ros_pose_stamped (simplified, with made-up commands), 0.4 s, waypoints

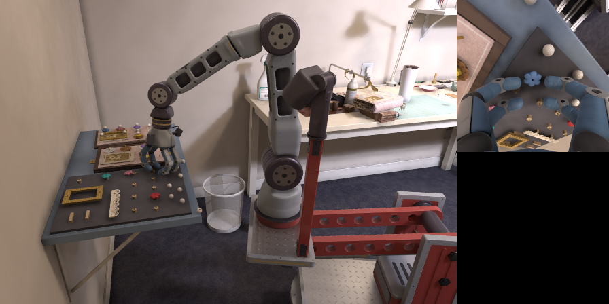R 710 89 837, 9 17 -98, -88 48 1, 33, tips 18 -24 131, 18 25 131, -18 24 131, -18 -24 131. Base. Camera 387 1019 1382, 9 -89 -44, -99 -11 0
pose: {position: {x: 0.7104, y: 0.0890, z: 0.8368}, orientation: {x: -0.506, y: 0.857, z: 0.052, w: 0.083}}
gripper: {position: 0.0334}
thumb: {thumb_x: 0.0184, thumb_y: -0.0244, thumb_z: 0.1309}
index: {index_x: 0.0184, index_y: 0.0250, index_z: 0.1310}
middle: {middle_x: -0.0184, middle_y: 0.0241, middle_z: 0.1305}
ring: {ring_x: -0.0184, ring_y: -0.0241, ring_z: 0.1306}
base: {forward: 0.0000, left: 0.0000, turn_left: 0.000}

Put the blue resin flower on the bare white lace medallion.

pose: {position: {x: 0.7108, y: 0.0890, z: 0.8291}, orientation: {x: -0.506, y: 0.857, z: 0.052, w: 0.083}}
gripper: {position: 0.0325}
thumb: {thumb_x: 0.0182, thumb_y: -0.0245, thumb_z: 0.1309}
index: {index_x: 0.0184, index_y: 0.0241, index_z: 0.1306}
middle: {middle_x: -0.0184, middle_y: 0.0242, middle_z: 0.1303}
ring: {ring_x: -0.0184, ring_y: -0.0237, ring_z: 0.1305}
base: {forward: 0.0005, left: 0.0002, turn_left: 0.000}
